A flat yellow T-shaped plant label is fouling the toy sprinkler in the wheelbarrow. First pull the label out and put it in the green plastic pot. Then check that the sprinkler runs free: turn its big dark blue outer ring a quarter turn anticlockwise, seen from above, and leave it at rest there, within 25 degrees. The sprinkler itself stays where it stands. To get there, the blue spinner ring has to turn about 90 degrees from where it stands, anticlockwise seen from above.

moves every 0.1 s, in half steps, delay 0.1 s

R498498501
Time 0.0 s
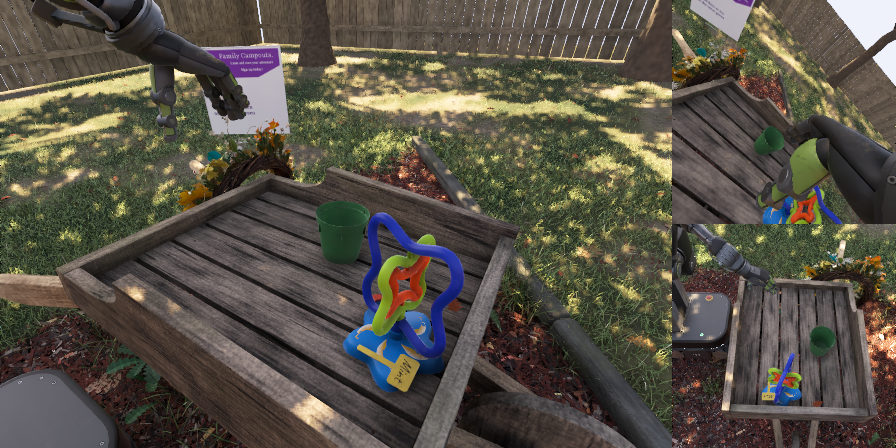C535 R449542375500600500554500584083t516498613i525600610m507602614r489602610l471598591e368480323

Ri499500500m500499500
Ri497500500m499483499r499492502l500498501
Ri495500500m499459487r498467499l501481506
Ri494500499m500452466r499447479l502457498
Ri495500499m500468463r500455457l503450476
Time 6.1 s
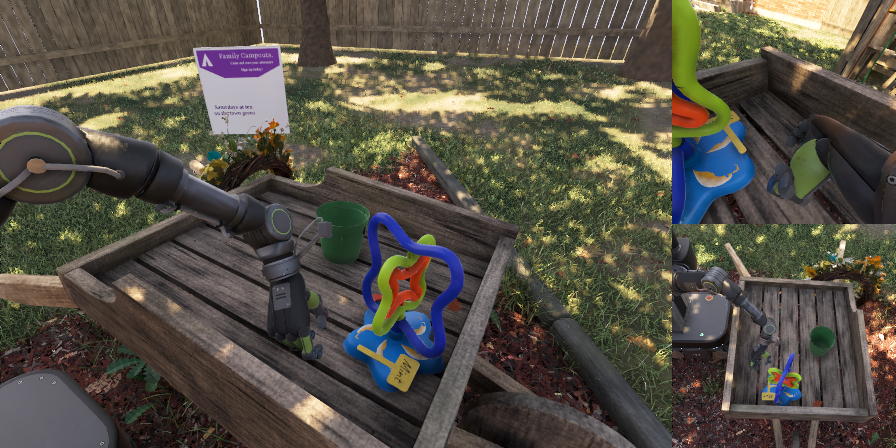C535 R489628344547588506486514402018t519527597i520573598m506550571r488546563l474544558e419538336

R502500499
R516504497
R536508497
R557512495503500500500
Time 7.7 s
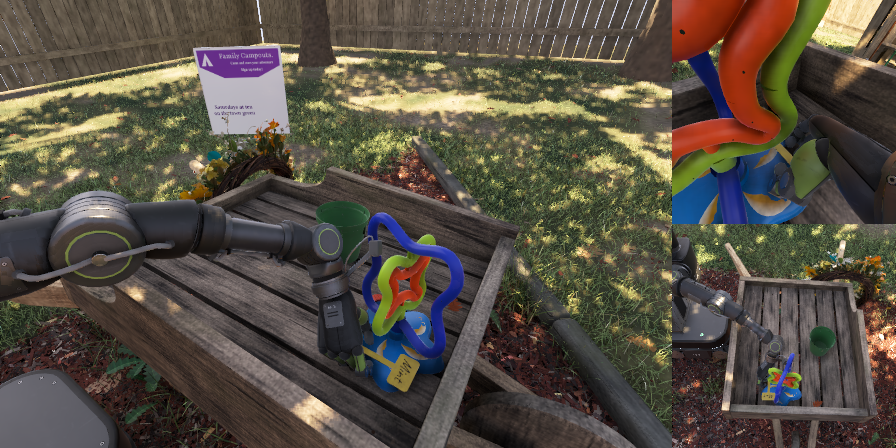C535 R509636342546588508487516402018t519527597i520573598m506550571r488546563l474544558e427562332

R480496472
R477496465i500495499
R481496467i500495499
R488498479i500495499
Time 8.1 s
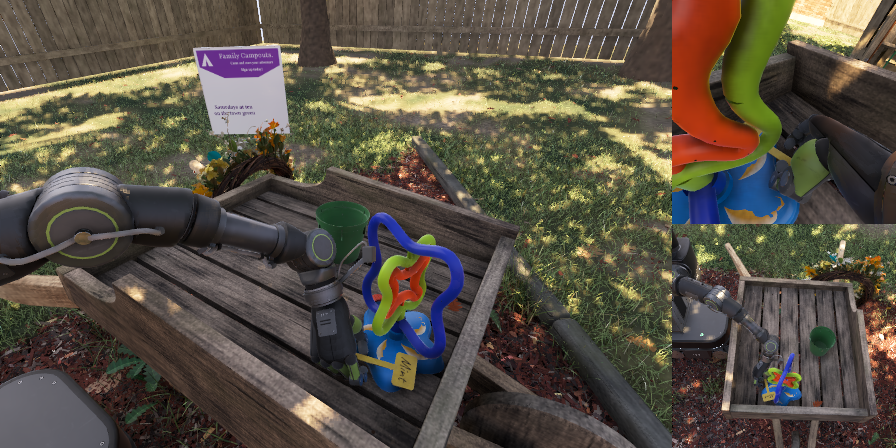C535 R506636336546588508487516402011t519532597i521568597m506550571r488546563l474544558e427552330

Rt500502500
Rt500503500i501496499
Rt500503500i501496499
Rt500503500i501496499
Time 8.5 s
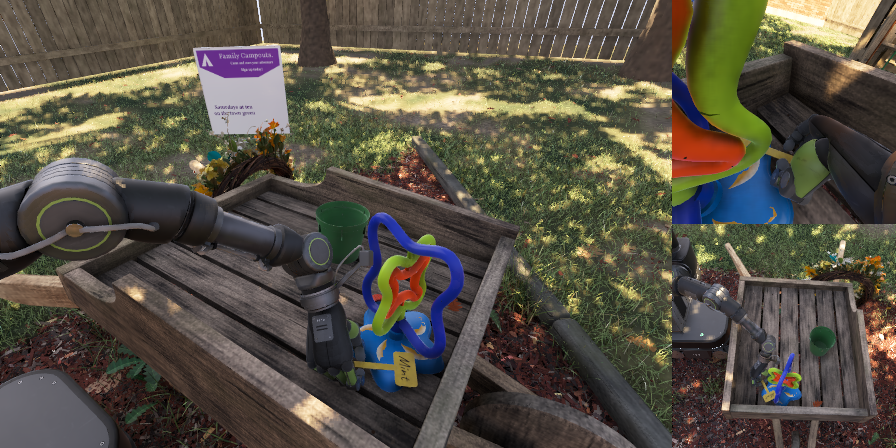C535 R505636335546588508487516402005t519535597i522562596m506550571r488546563l474544558e427551330

Rt500503500i500496500
Rt500503500i500496500
R497496500t500499500i500499500
R486494499t500501499i500499499m500500498r500500499l500500499
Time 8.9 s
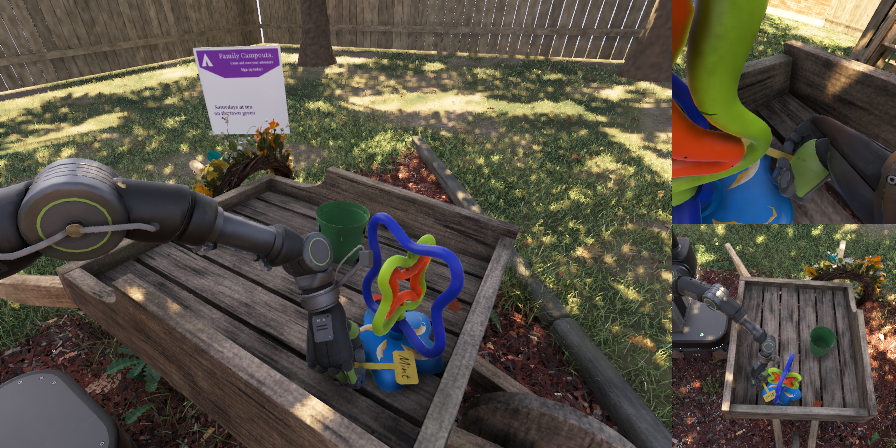C535 R505636335546588508487516402002t519537598i522559596m506550571r488546563l474544558e427551330

R472490500t500502498i500498498r500500498l500500498
R454484501t500503499m500500497
R444478501r500500498l500500498
R444472504i500499500m500500498r500500498
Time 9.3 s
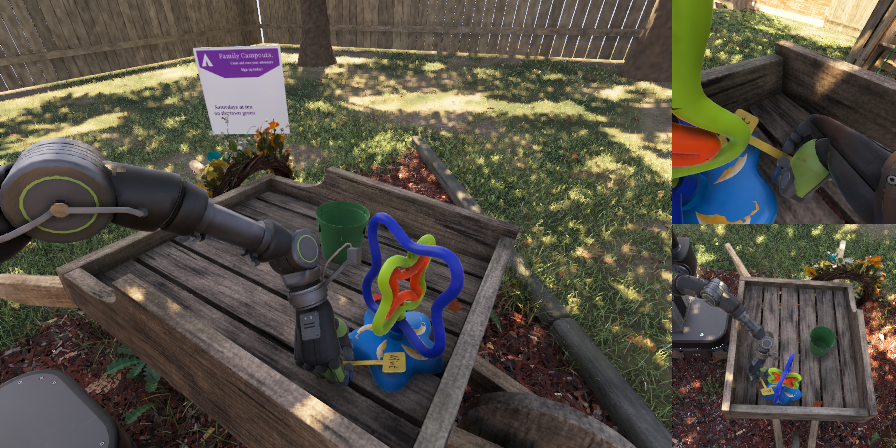C535 R497634336546588508487516402000t518537597i522558595m506550568r488546561l474544556e424542331

R448468506i500499500
R458470508m500500499
R468476505t500503499
R481486502
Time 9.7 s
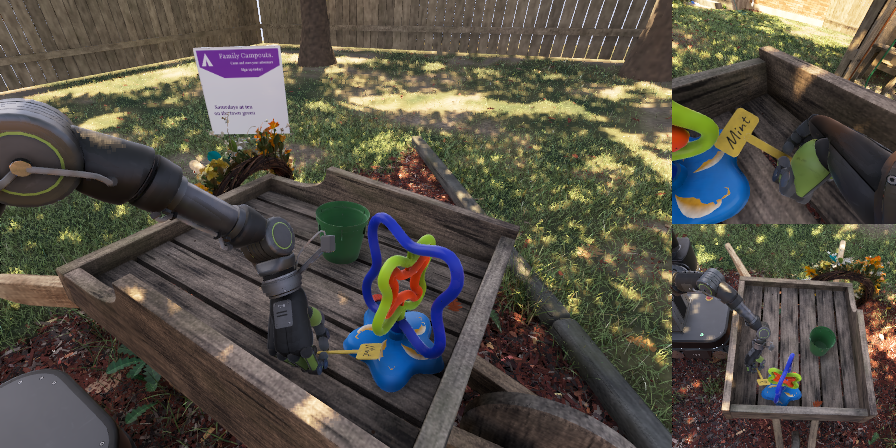C535 R489628337547588508487516402000t518538597i522557595m506550567r488546560l474544555e420534331

hold
hold
hold
R483494514492492499500
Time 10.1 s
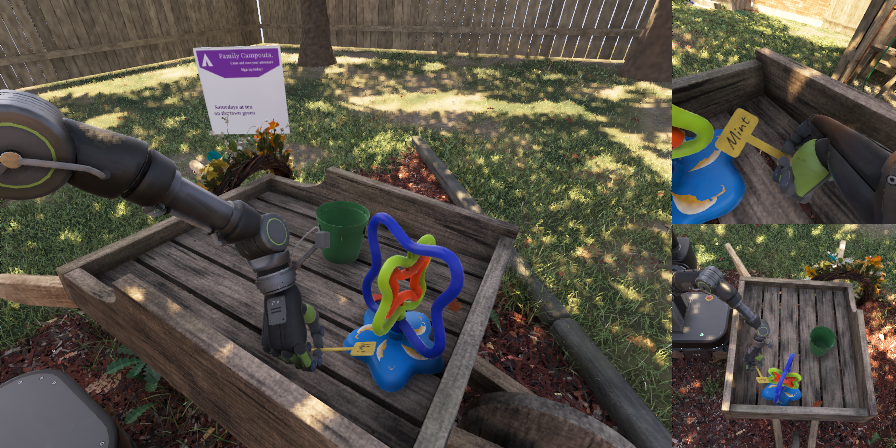C535 R488628337546588508487516402000t518538598i522557595m506550567r488546560l474544555e420533331

R464486532483482498500
R446476557472468497500
R438468573461456496500
R451458589449444495500
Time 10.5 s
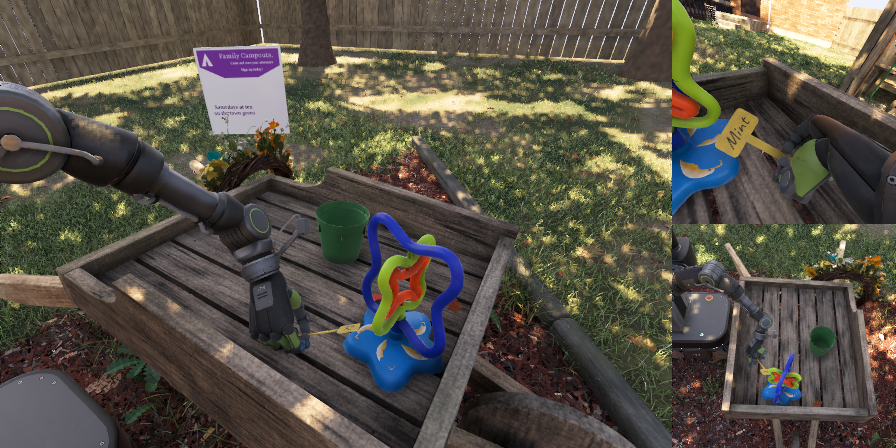C535 R480624347547588502506499400000t518538598i522558595m506550567r488546560l474544555e412531339

R470450594441434494500t501503497i500499500
R498448589437430495500
R517448581435428493500e455522539
R528450575435428493500e457518533
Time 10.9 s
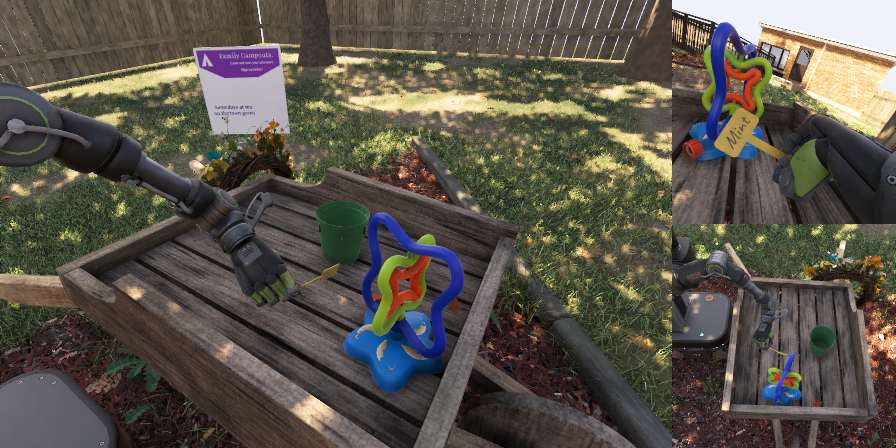C535 R478614364551585487548459423000t518538597i522558595m506550567r488546560l474544555e401534349

R528452570437428492500
R526454564437430492500
R525456559437430492500e483490501
R524458558438430494500e500478487
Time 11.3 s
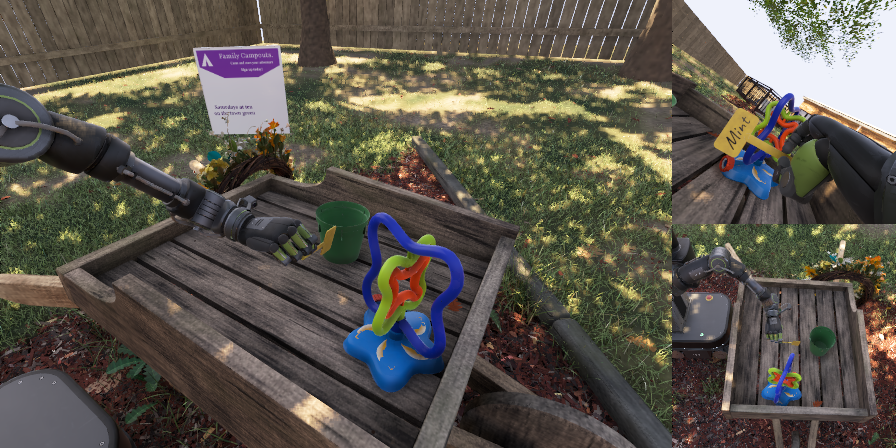C535 R484605377563575479571434477000t518538597i522558595m506550567r488546560l474544555e395535352

R525458557437428495500e502472483
R525458557437428495500
R525458557438428494500
R527456558439430495500
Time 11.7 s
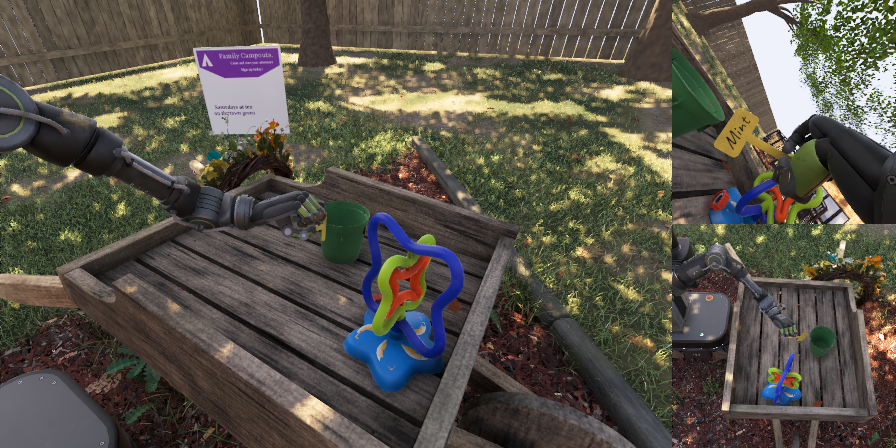C535 R490597388575564482565436541000t518538597i522558595m506550567r488546560l474544555e394531350

R528454560439430495500
R530450563439432495500
R531450567439432495500
R532460577441434497500
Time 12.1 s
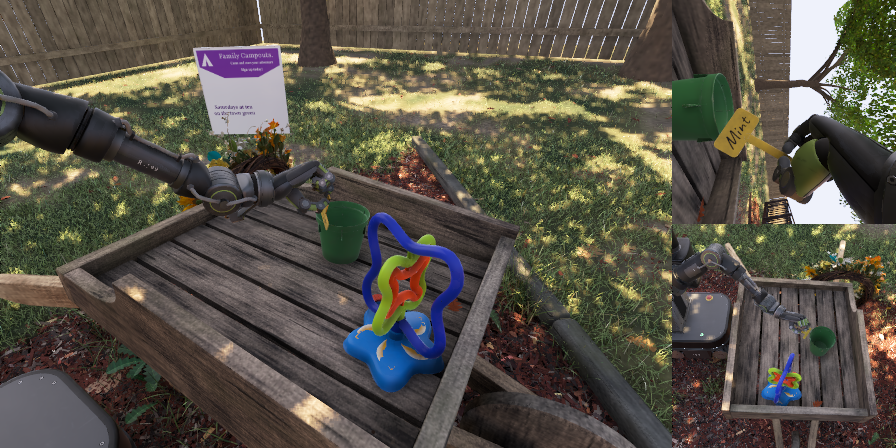C535 R496588402582556494532462587000t518538597i522558595m506550567r488546560l474544555e398527346

R528474585442434495500
R523496585448440496500
R519508580458450496500
R518510560469462497500
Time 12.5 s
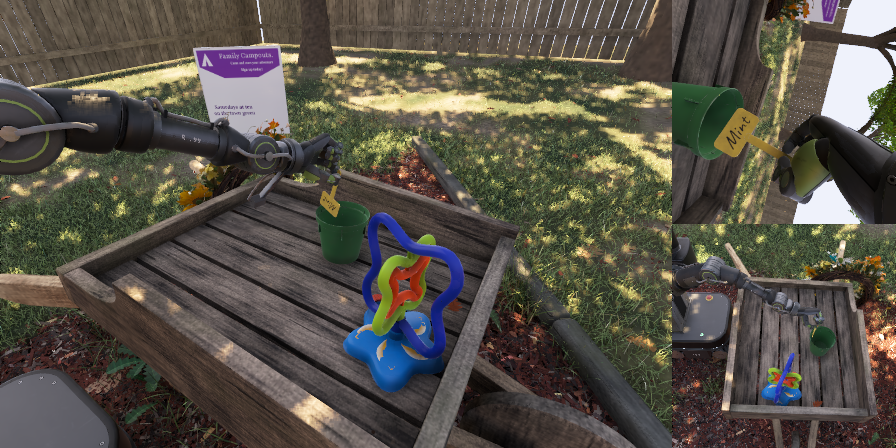C535 R500587420583555507493498600000t518538597i522558595m506550567r488546560l474544555e416535338

R516508539477474498500
R511504514487486500500
R505504503
hold
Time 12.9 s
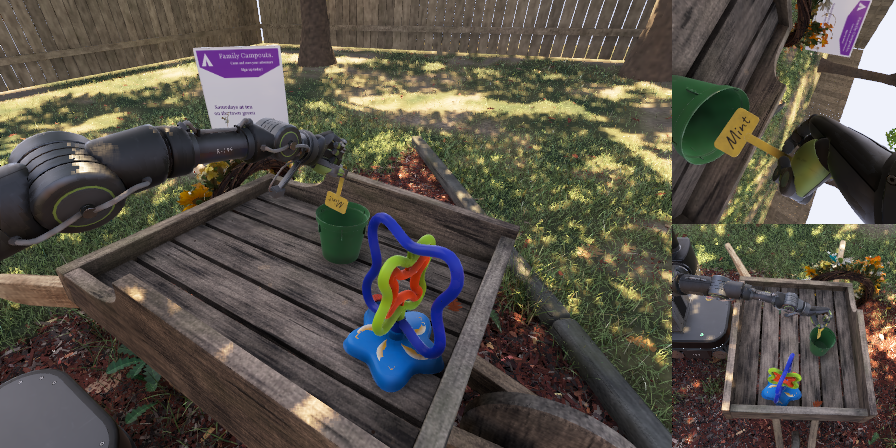C535 R502589425583555511481509598000t518538597i522558595m506550567r488546560l474544555e421549339

R499498498
hold
hold
R496518498
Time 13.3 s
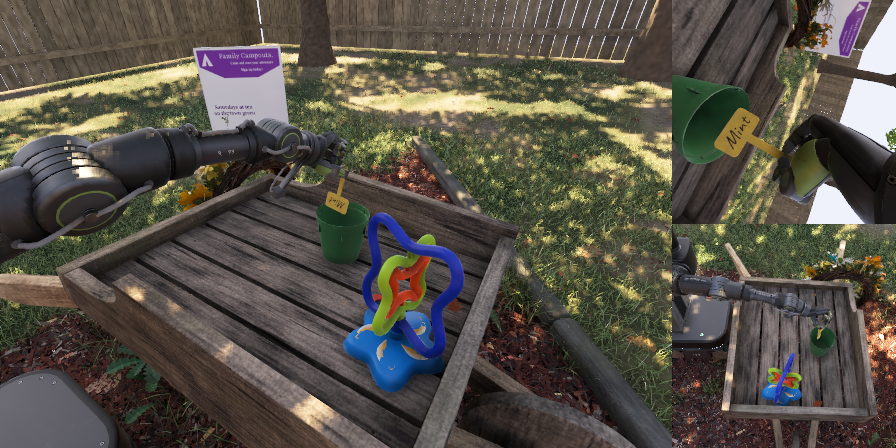C535 R502589425583555512481509598000t518538597i522558595m506550567r488546560l474544555e421549338

R495542497
R493572495
R494584492
R492584494
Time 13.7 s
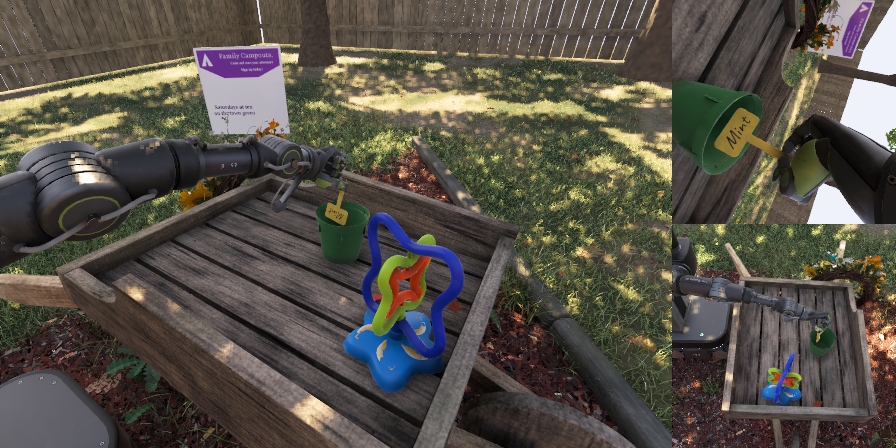C535 R502601425583555512481509598000t518538597i522558595m506550567r488546560l474544555e422552338

R492574494
R493554495
R495538497
R496518498
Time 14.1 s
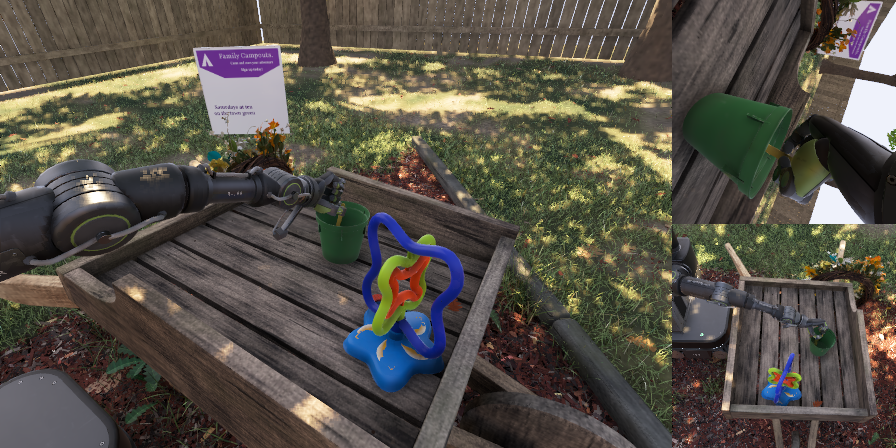C535 R501613424583555512481508598000t518538597i522558595m506550567r488546560l474544555e422558339

R497506500
hold
hold
Rt501502499i500499500
Rt500501500
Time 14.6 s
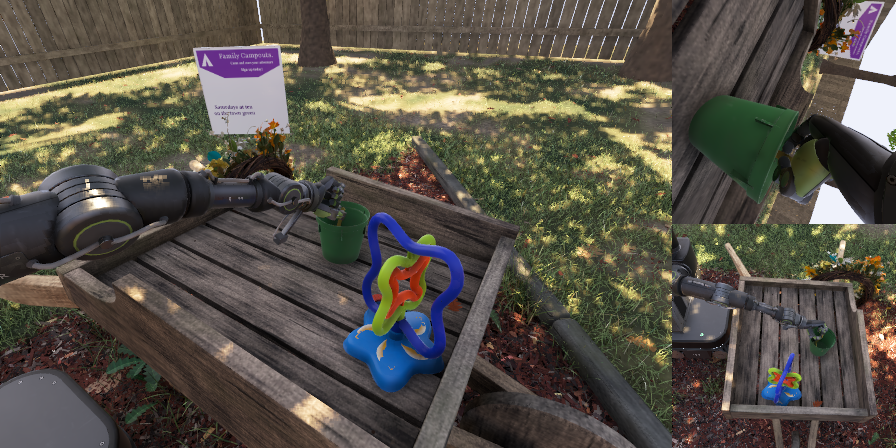C535 R501614424583555512481509598000t518538597i522558595m506550567r488546560l474544555e422558339

Rt500499500i500501500
Rt500499500
Rt500497500i500503501
Rt500495500i499508502m500500501r500500501l500500501
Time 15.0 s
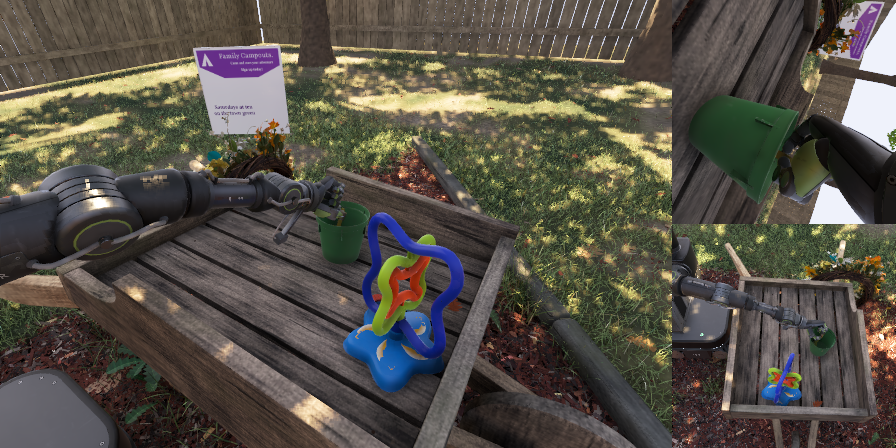C535 R501614424582555512481509598001t518537597i522558595m506550567r488546560l474544555e422558339

Rt500490500i498513502m500500503r500500502l500500502
Rt500490501i498513502r500500503
Rt500493501m500500503l500500502
Rt500498500r500500502
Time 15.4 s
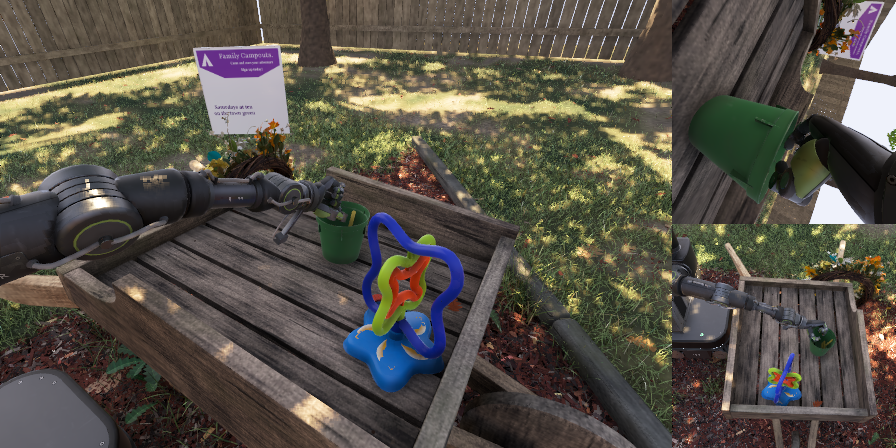C535 R501614424582555512481509598017t518527598i520571598m506550569r488546562l474544557e422558339

hold
hold
R499494498
R502474499
R502452496500504500500
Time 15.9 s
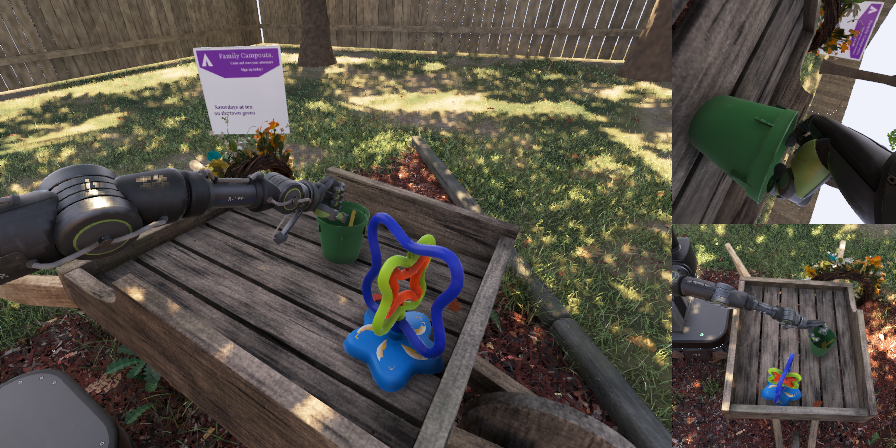C535 R501613424582555512481509598019t518527598i520574598m506550571r488546564l474544558e422557339

R503434485503512503500
R504428471503520507500
R508430452504528515500
R509432438504536517500
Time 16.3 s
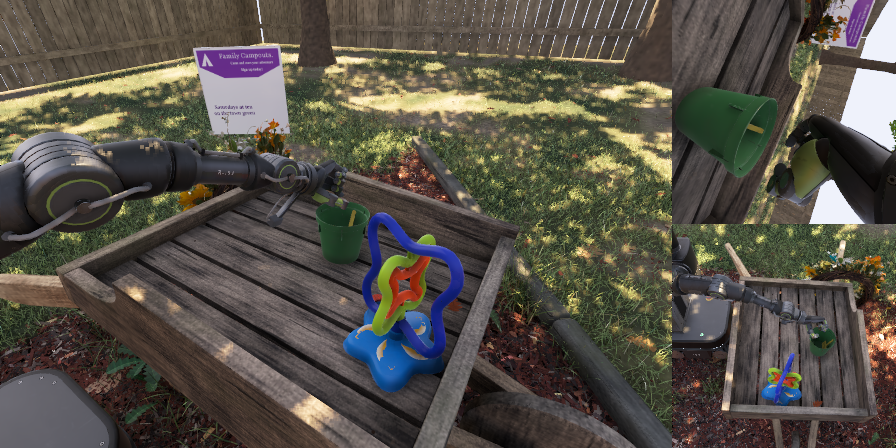C535 R502600418580559503492506600019t518527598i520574598m506550571r488546564l474544558e419544338

R510430427505542519500
R516426418506546521500
R521428408506546521500
R525434400506546521500
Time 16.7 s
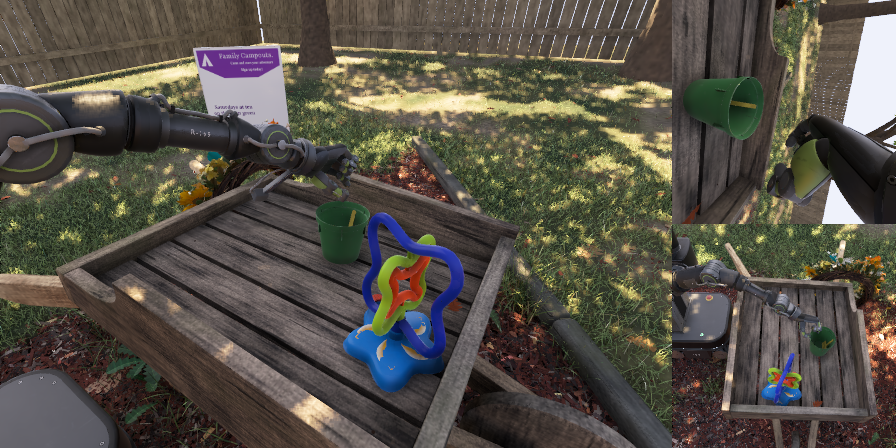C535 R505587402570570484521502598019t518527598i520574598m506550571r488546564l474544558e413530337

R529444396505542519500
R534450393505540519500e495472475
R535460400504534517500
R531466411503530513500
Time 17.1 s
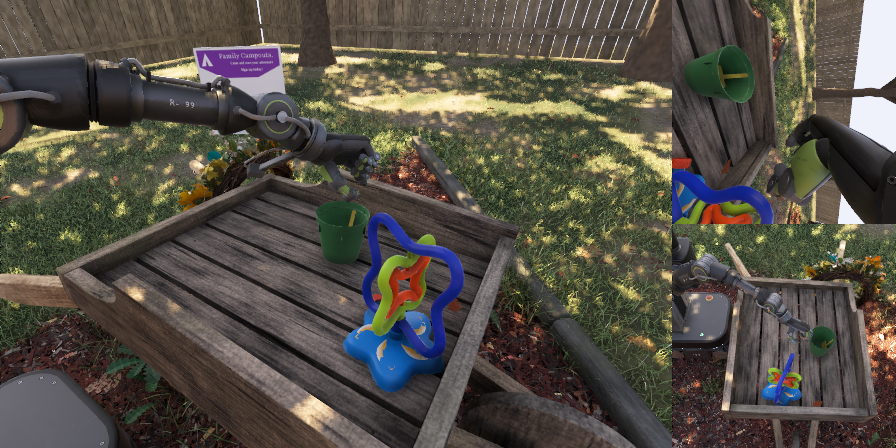C535 R510577381554579471546502589019t518527598i520574598m506550571r488546564l474544558e411523331

R524474431502522509500
R515482452501516507500
R508490475
hold
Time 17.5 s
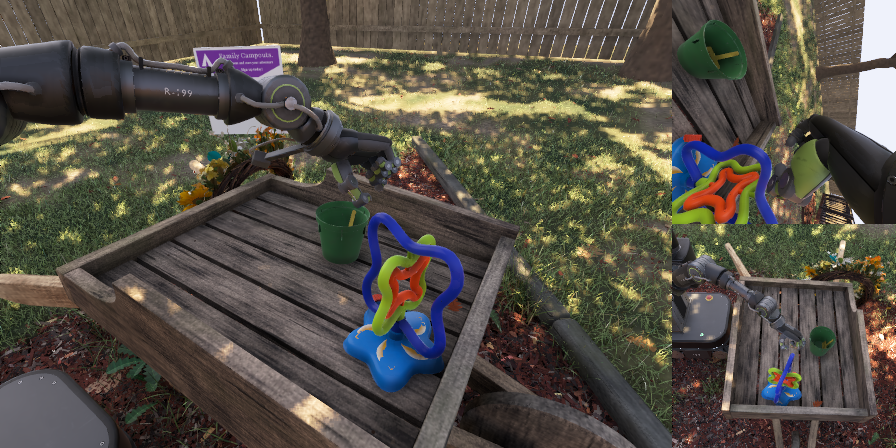C535 R514574370546582466556503583019t518527598i520574598m506550571r488546564l474544558e413522328

hold
hold
hold
R508516494
R517534486
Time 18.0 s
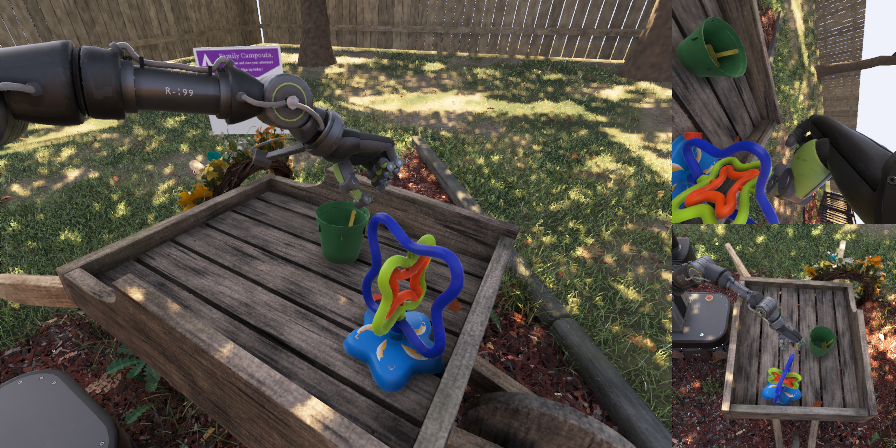C535 R514575370546582466556504583019t518527598i520574598m506550571r488546564l474544558e413523328

R522542482500502500500
R519532485502500499500
R504516486499492498500
R491504486499482498500
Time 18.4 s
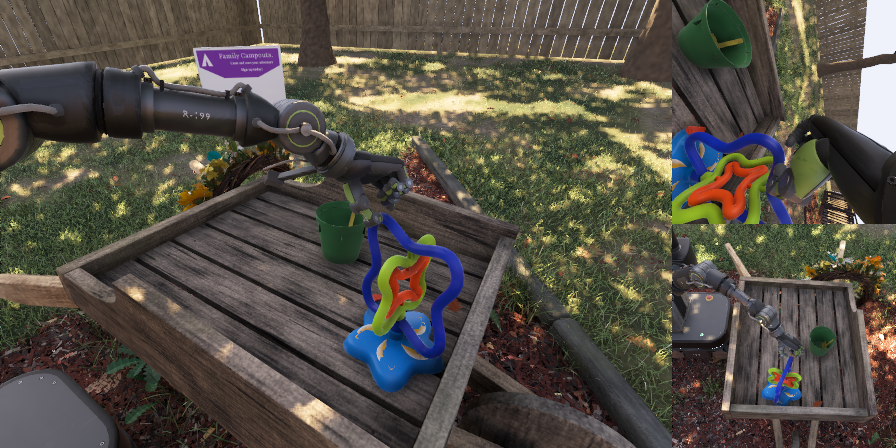C535 R518582366546582466555504583019t518527598i520574598m506550571r488546564l474544558e417526327

R485494484499472498500
R482494481500466497500
R481494477499462496500
R481496474497460497500
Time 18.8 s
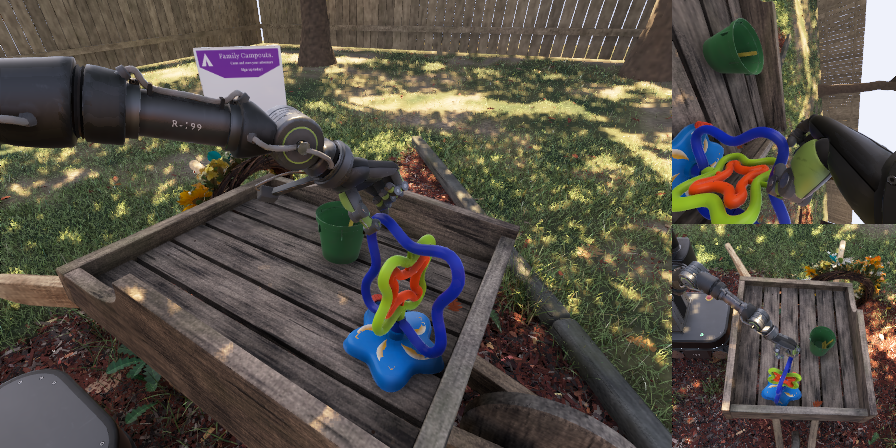C535 R515582363554581476536504593019t518527598i520574598m506550571r488546564l474544558e418521314

R483494470499458496500
R488496469500458497500
R492496468500456497500
R496496467500456497500
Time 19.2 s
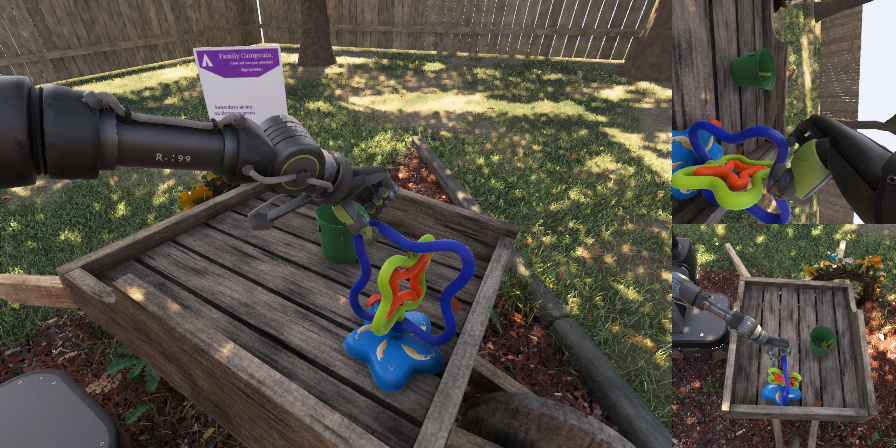C535 R513581358561579492508504600019t518527598i520574598m506550571r488546564l474544558e423524296

R499496467501458494500
R500496469501460494500
R504496473502464496500
R507498474502466496500
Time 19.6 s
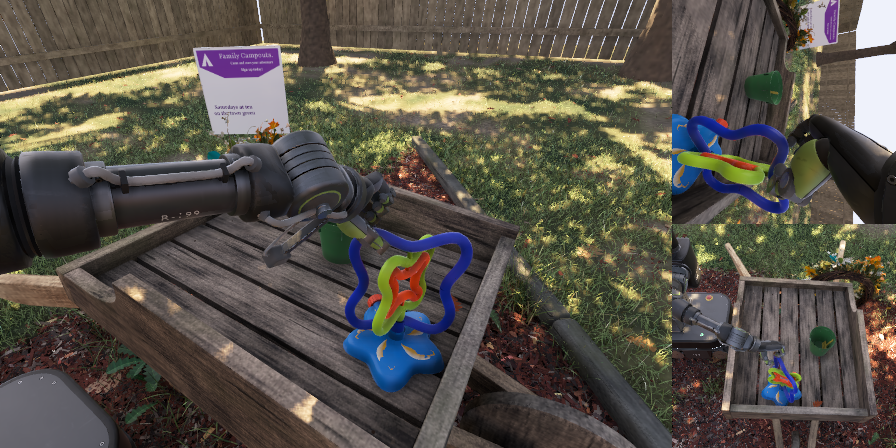C535 R513580352563577510480503598019t518527598i520574598m506550571r488546564l474544558e427533284

R508498478502470496500
R509498480502472496500
R507498484502476499500
R507498487502480499500
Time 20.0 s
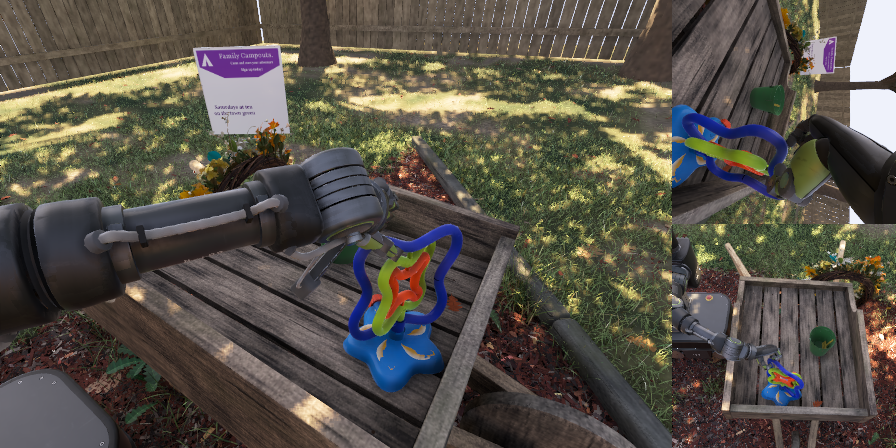C535 R515580348561575524462502592019t518527598i520574598m506550571r488546564l474544558e430540284

R505498491502484499500
R504498492502488499500
R502498493502490499500
R502498496
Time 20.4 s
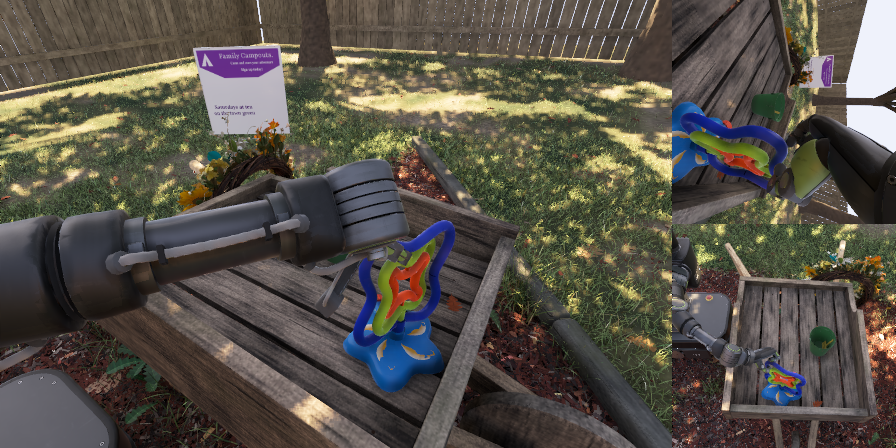C535 R516580347559575530453502588019t518527598i520574598m506550571r488546564l474544558e431543287

hold
R498498501500498500500
hold
hold
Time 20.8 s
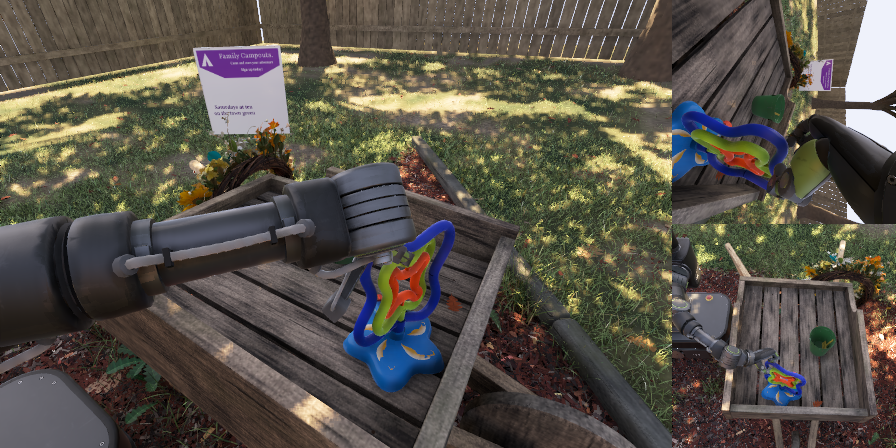C535 R516580347559574532451501587019t518527598i520574598m506550571r488546564l474544558e432543288

hold
R489484496t500495501i499505500
R480466491t499489503i498511502
R467450485t498485509i497515508
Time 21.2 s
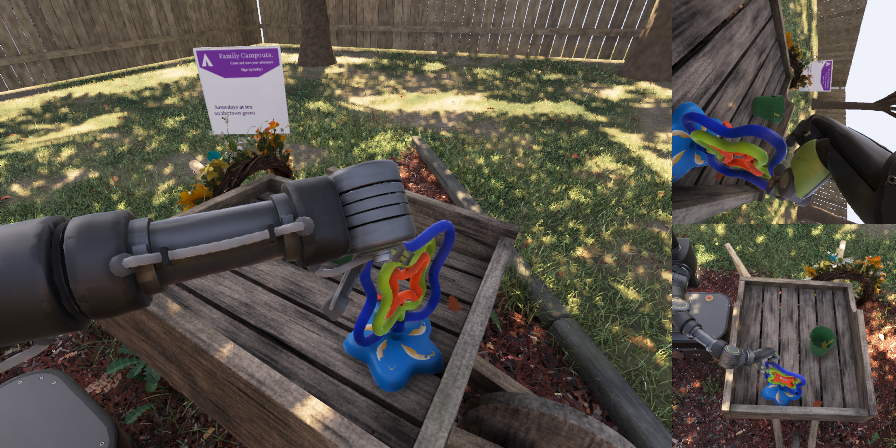C535 R515577346559574532451501587026t518522599i519578599m506550571r488546564l474544558e431542286

R460450489t498485513i497515512e477472456
R459458494500498500500t499482512i499515508e469440484
R467466494i501509502e460414517
R476470489499502498500i501505499e458416534
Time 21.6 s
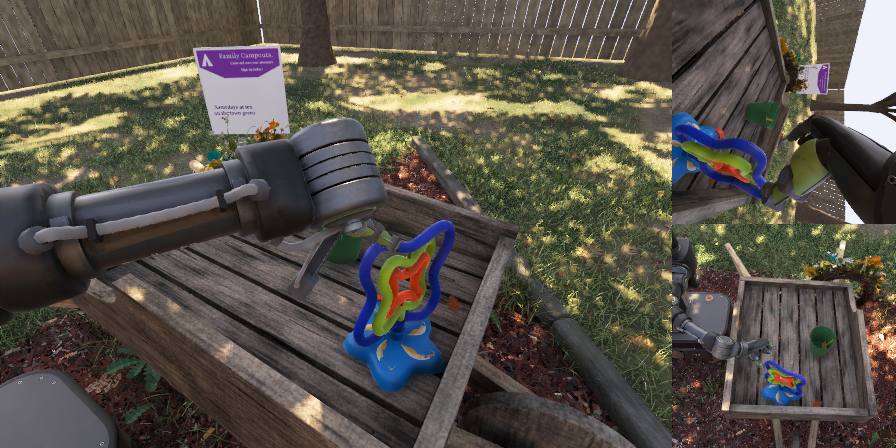C535 R507569345559574532450501587057t516502613i517599609m506550571r488546564l474544558e425531282

R474470487t500496500e459430536
R463464489t500498500i500502499e452432539
R456458490e449434542
R461460490e455450534
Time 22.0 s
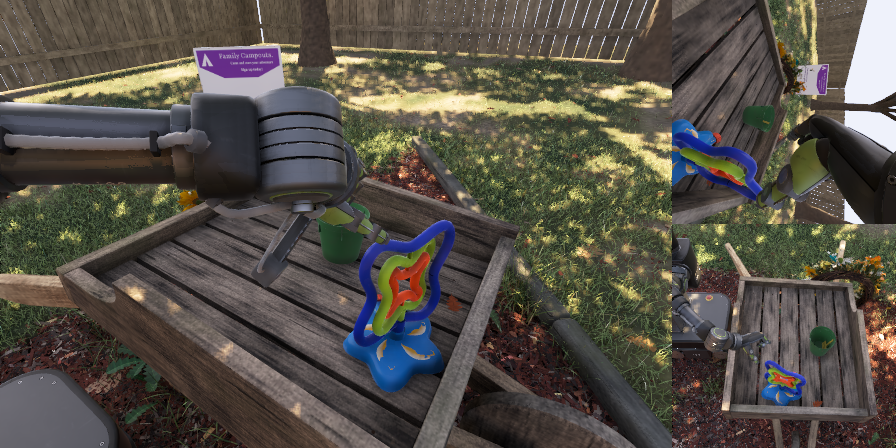C535 R501562342560574531451502587059t516498613i517597610m506550571r488546564l474544558e415517290

R472472494e471470524
R486486499e487488513
hold
hold
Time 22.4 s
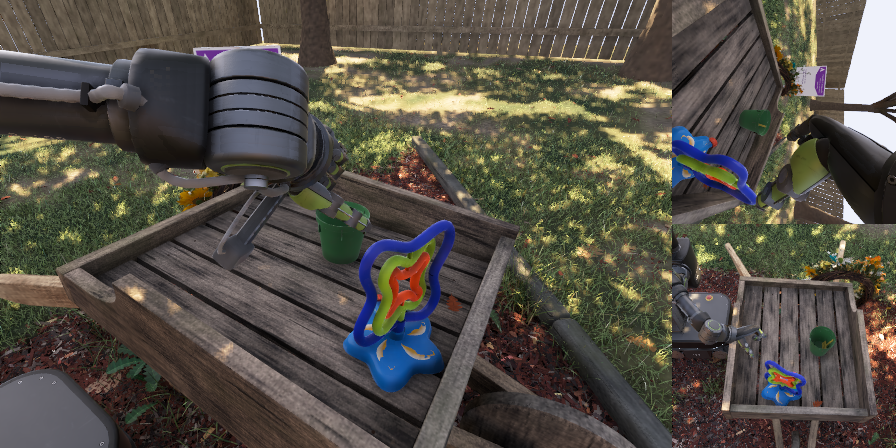C535 R497559341559574531451502587059t516498613i517597610m506550571r488546564l474544558e411513293

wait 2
R497500500
hold
R498500501
hold
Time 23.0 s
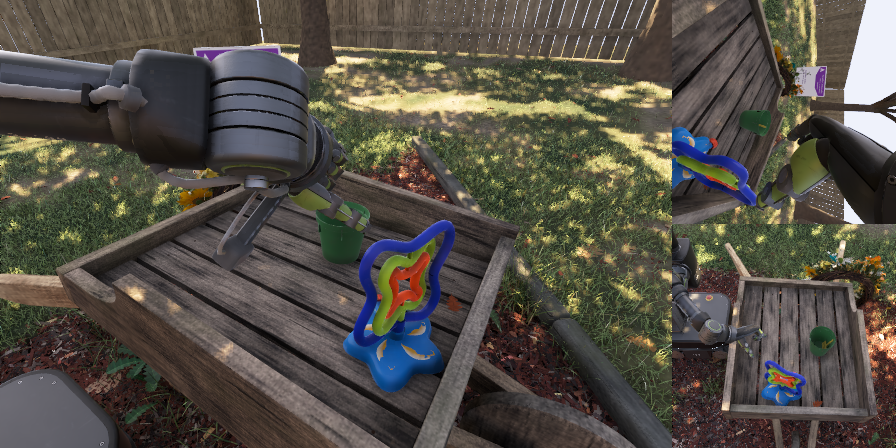C535 R497559341559574531451502587059t516498613i517597610m506550571r488546564l474544558e411513293

hold
hold
hold
hold
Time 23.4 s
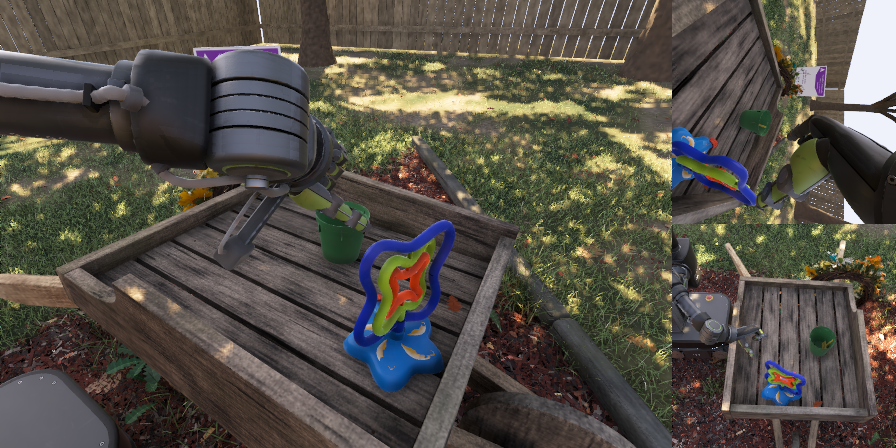C535 R497559342559574531451502587059t516498613i517597610m506550571r488546564l474544558e411513293

hold
hold
hold
hold
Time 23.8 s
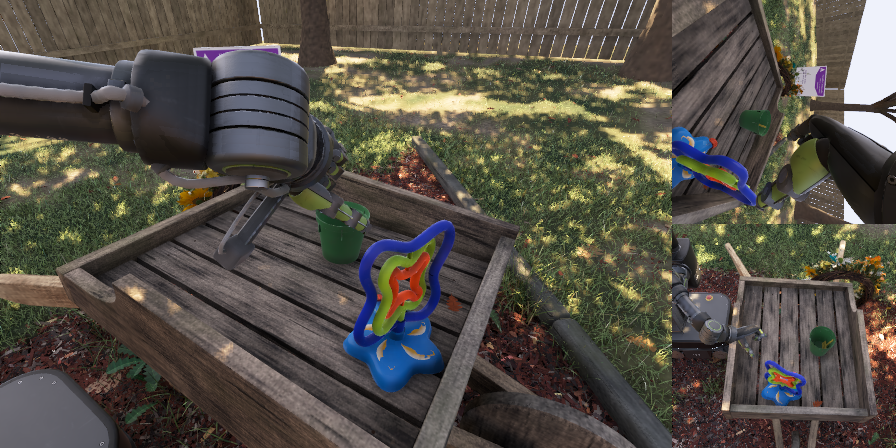C535 R497559342559574531451502587060t516498613i517597610m506550571r488546564l474544558e411513293

done
